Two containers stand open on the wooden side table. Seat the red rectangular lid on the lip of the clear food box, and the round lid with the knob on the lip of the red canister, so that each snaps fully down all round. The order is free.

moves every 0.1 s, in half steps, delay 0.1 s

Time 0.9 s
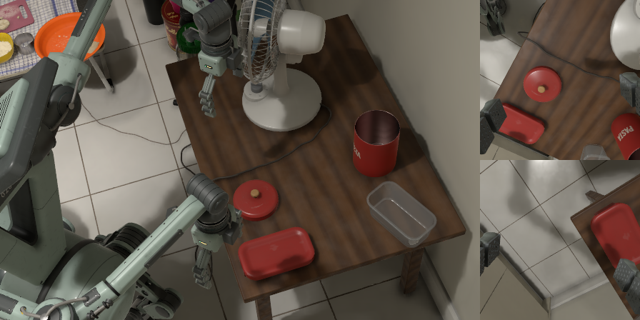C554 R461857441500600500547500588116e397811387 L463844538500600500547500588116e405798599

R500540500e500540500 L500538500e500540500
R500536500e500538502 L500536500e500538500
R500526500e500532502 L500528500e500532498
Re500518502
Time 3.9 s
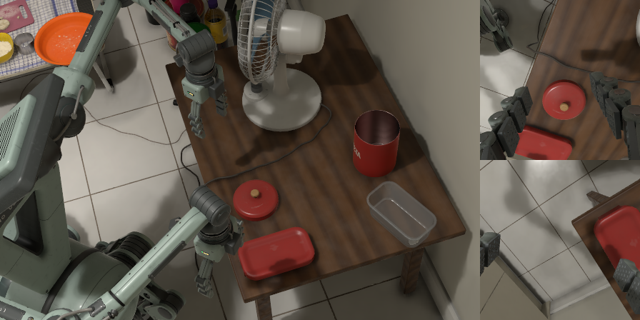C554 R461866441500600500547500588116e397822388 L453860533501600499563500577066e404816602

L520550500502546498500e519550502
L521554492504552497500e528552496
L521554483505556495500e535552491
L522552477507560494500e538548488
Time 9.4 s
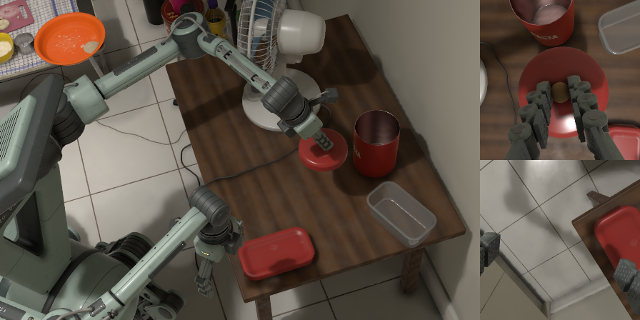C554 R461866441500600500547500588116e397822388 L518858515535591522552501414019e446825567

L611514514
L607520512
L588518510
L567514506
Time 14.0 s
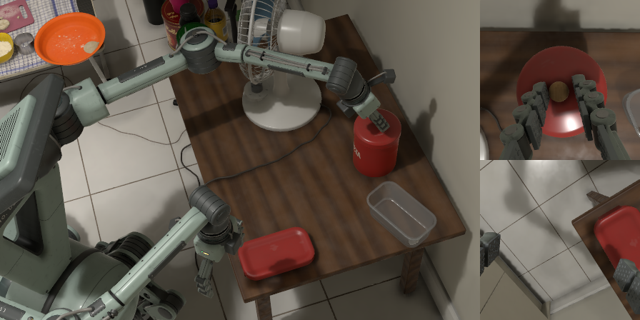C554 R461866441500600500547500588116e397822388 L548871537537590522551500414035e450830560

hold
hold
L496476499500494500540
L490456492500484500540
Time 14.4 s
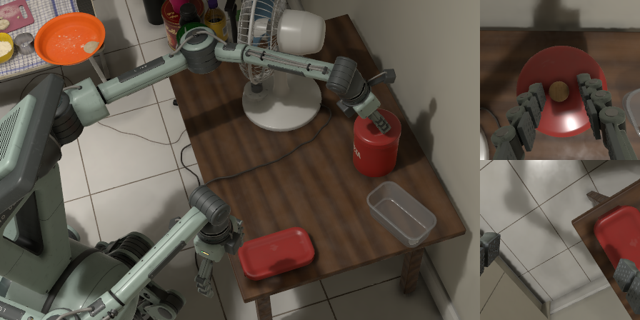C554 R461866441500600500547500588116e397822388 L548871537536591522551500414040e450830560

L469470468500456500540
L448506446500428500540e520490451
L439526435502414500540e523496436
L437530435502412500540e522504430
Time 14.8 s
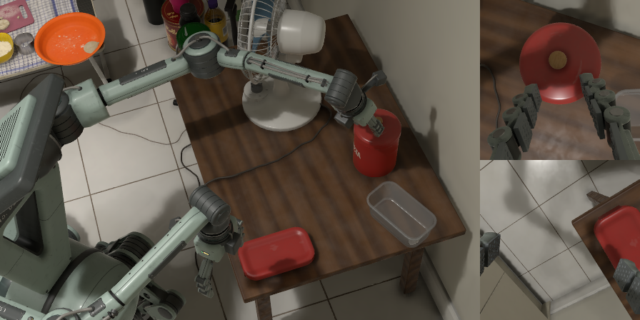C554 R461866441500600500547500588116e397822388 L540867529526591534580499440051e453827554

L435534434502412502540e522512422
L435534434500410502540e520516420
L437532432500412502532e515510423
L437532433500412502500e510494430
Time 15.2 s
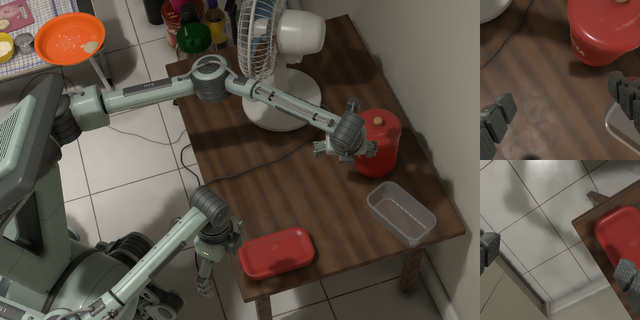C554 R461866441500600500547500588116e397822388 L526874514499590543600500503105e457829538

L437534432502412500500e503482444
L437532433502412500500e500484459
L439530433500412500500e501498475
L439530431498412500500e502512500
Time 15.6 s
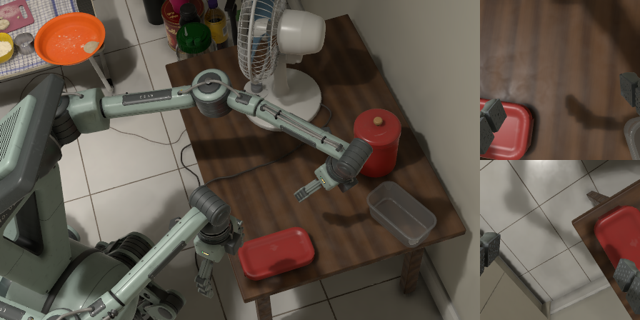C554 R461866441500600500547500588116e397822388 L512881499472590535576499565116e458827526

L438534429498412502500e498520521
L439534431498412502500
L439532433498412502500
L441530435496414501500
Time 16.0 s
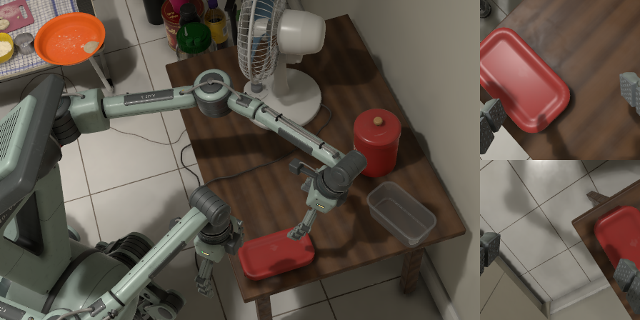C554 R461866441500600500547500588116e397822388 L499888484456589511520498598116e459830529

L452526445496428501500e493516563
L465518458496448503500e489504547
L481508475496470501500e497504525
L494504493498490500500
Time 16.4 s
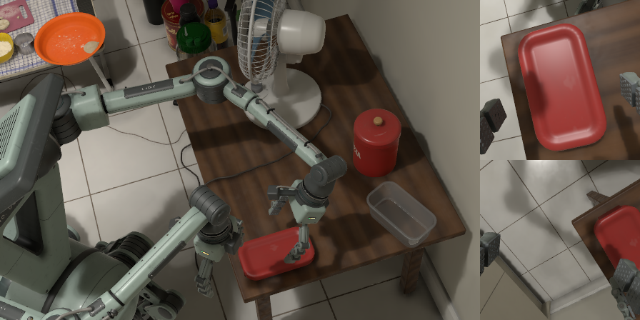C554 R461866441500600500547500588116e397822388 L489893473456589489473499596116e457833541

hold
L502502502
L502504502
L500520502
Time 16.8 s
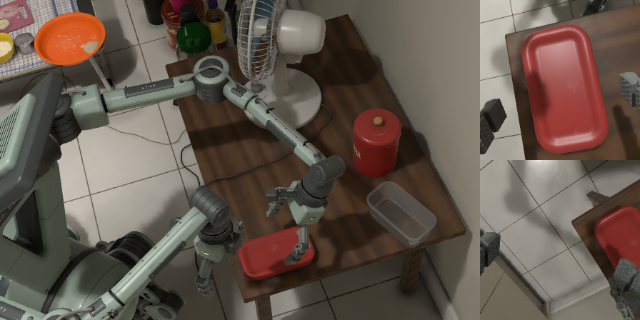C554 R461866441500600500547500588116e397822387 L489893473456589487471500596116e457834542

L500542500
L500554500
L500556500
L500552502
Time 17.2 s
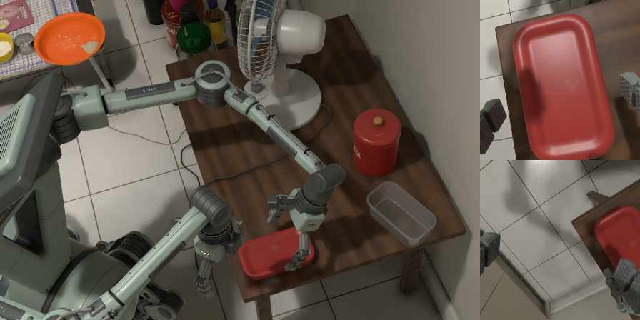C554 R461866441500600500547500588116e397822387 L489903473456589487472500596116e457838542

L500542502
L500524500
hold
hold
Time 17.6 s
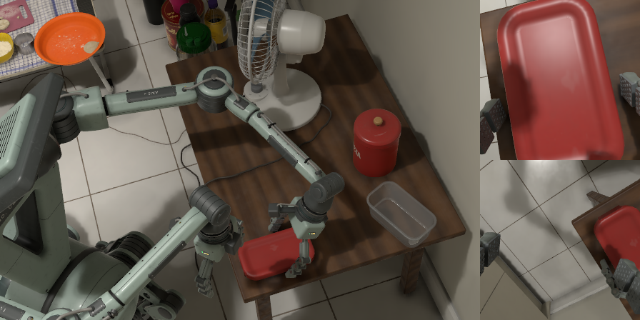C554 R461866441500600500547500588116e397822387 L489910473456589487471500596116e457842541

L500498500500500500460
L500500500500500500460
L500500500500500500460
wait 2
L500500500500500500460
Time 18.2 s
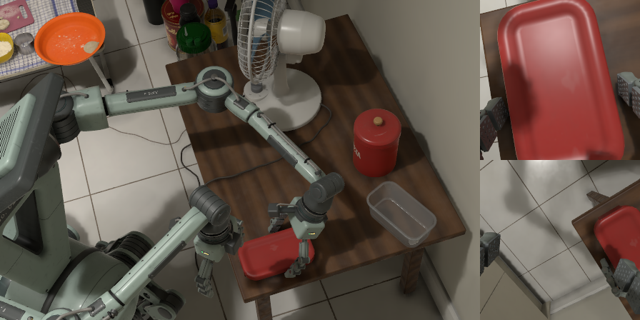C554 R461866441500600500547500588116e397822387 L489910473456589487472500596108e457842541

L500500500500500500460
L500500500500500500490
L500500500500500500490
L500500500500500500490
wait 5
L504470499500496500500e501480504
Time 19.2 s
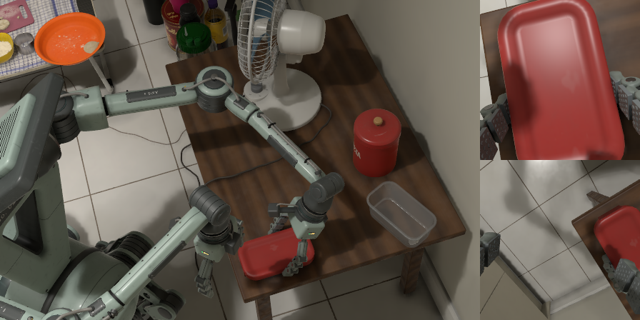C554 R461866441500600500547500588116e397822387 L489910473456589487472500596097e457842541

L513442501500484500500e498470511
L540442504500454500500e495476526
L567460506500426500500e492486530
L579478508500412500500e491496535
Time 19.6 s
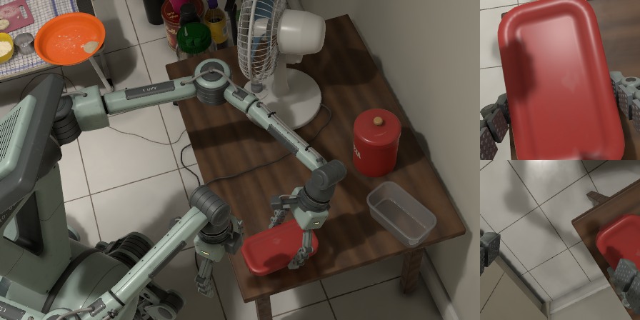C554 R461865441500600500547500588116e397822388 L493901473460589480456500590097e457837544

L581478506500408498500e489490537
L581476506500408498500e489486535
L581478508500408498500e489488533
L582480509500408498500e488486529
